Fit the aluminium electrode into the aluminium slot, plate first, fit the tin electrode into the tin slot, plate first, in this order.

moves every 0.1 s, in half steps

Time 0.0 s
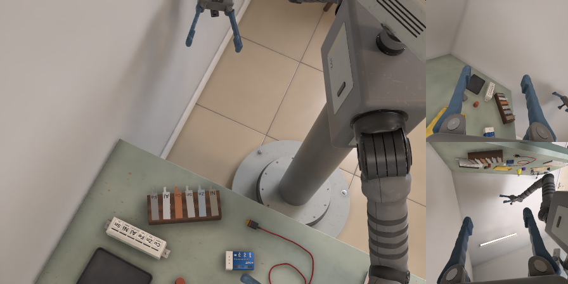C568 R515812444497508400599514499124e586849528 L523798273406507534529460587124e631844297

R500500500500500500492
R497510482506500499500
R491522454511500499480
R482540421520500498500
R477554396527500496466
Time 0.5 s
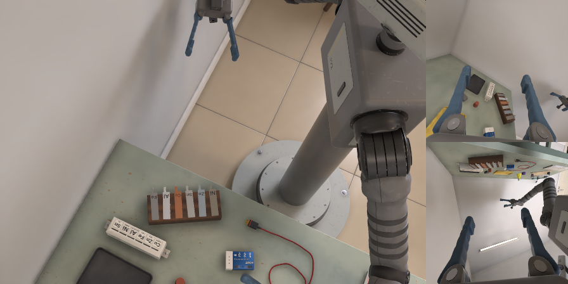C568 R514816437498514401599513500103e583849527 L523798273406507534529460587124e631844297

R471564381532500495500e424496460
R468568375535500495483e413494452
R464570374537500496500e406490444
R460572376537500496481e402484437
R455576378538500495500e399480430
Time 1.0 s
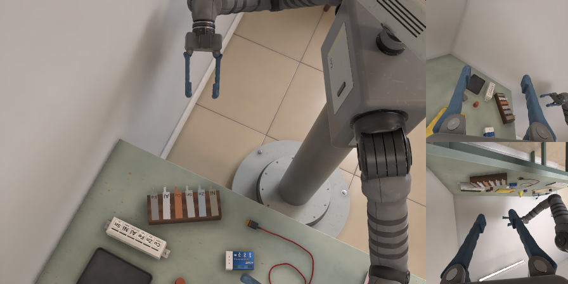C568 R507829412500537407599509504056e567848517 L523798273406507534529460587124e631844297

R451578380539500496477e399474422
R447578381539500496500
R442578385539502496477
R438580389539502496500
R436582393542502496500
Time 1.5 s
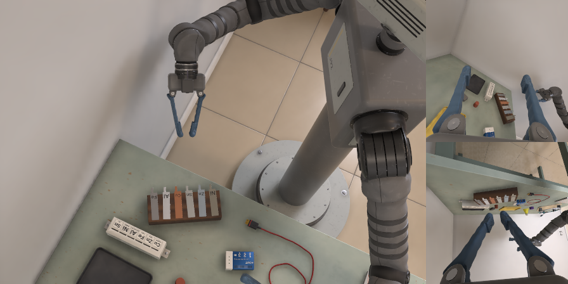C568 R496845390502559419600505506017e547842501 L523798273406507534529460587124e631844297

R432586397541500497500
R429588400539500496500e427444375
R436586411534500497500
R447578426528502497500
R463562444518502500500
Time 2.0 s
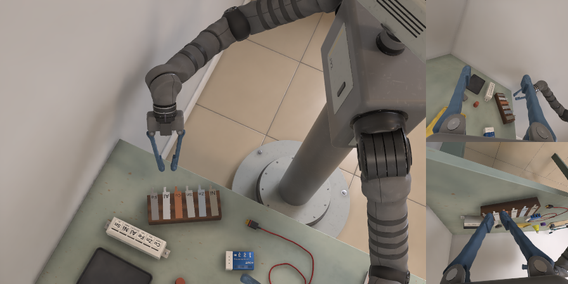C568 R484861371505576435600500507017e533831478 L523798273406507534529460587124e631844297

R479546462512502502500
R491530477
R496516486
R498508493
hold
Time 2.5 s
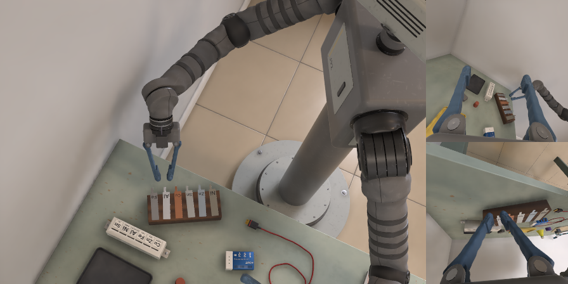C568 R482866367504578438600500507017e532830471 L523798273406507534529460587124e631844297

hold
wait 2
R501508493
R503516484500502500500
R505524478
R505526475500504500500
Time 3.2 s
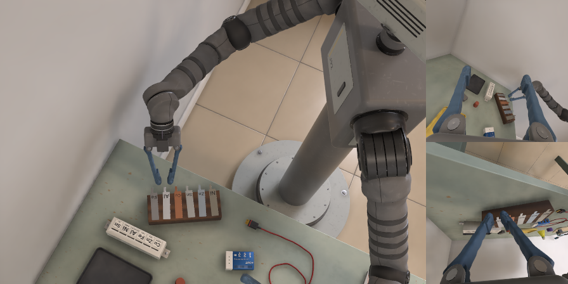C568 R483868365504578438600500506017e533830469 L523798273406507534529460587124e631844297

R503524477
R501522480
R501516486
R500510490
hold
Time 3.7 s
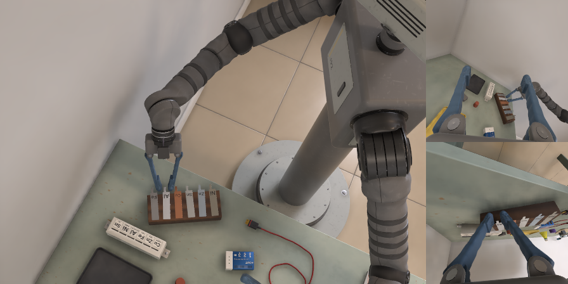C568 R483872362503578438600500505017e534831466 L523798273406507534529460587124e631844297

hold
hold
R500500500500500500483
hold
hold
hold
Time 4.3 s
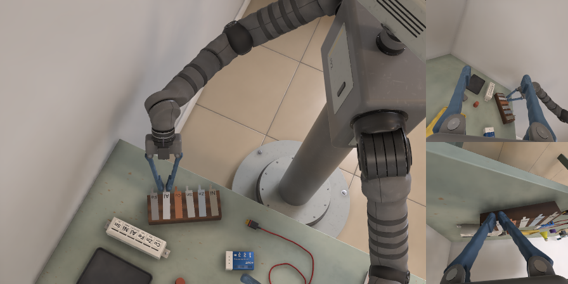C568 R483872361503578438600500505005e534831466 L523798273406507534529460587124e631844297

hold
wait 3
R500486500499506494500
R498470499499516489500
R495452496498536477500
R495440493496556463500e493492502
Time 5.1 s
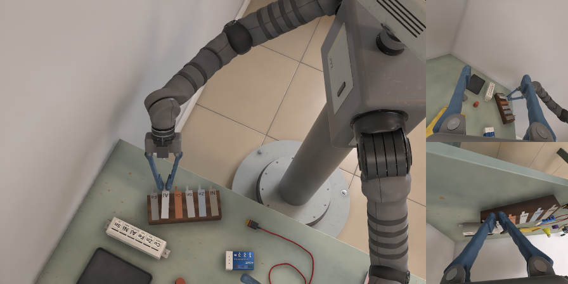C568 R483869361502578437600495497004e534831466 L523798273406507534529460587124e631844297

R492432488494578448500e489486504
R488426483491594436500e486480501
R482426475489606426500e484476497
R478426467485614418500e486476486
R475432458482616415500e487474479
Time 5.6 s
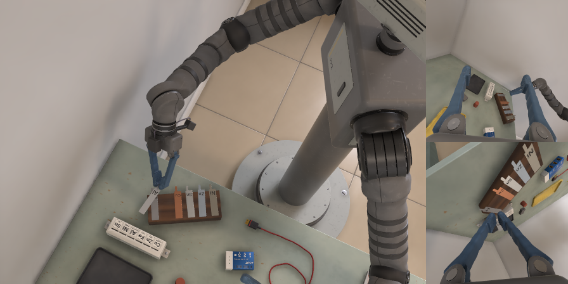C568 R480855358495575434570455444004e531827466 L523798273406507534529460587124e631844297

R471436453479618413500e486470473
R468444445476616413500e485468467
R466452441473616410500e484462466
R464460437470614411500e486462460
R464468434467614408500e483456460
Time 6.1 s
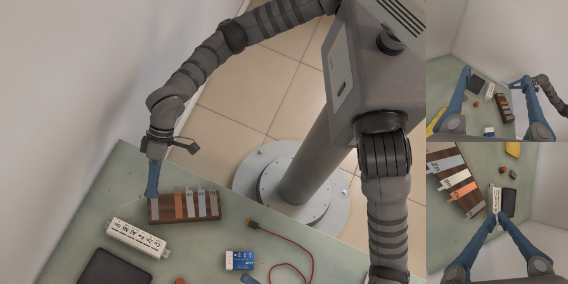C568 R474844347485571431478429433004e528821459 L523798273406507534529460587124e631844297

R461476434464614408500e489458457
R461482434461612409500e489458457
R464490437458610409500e494462456
R466496441457606410500e497468456
R470500445456598415500e509484451
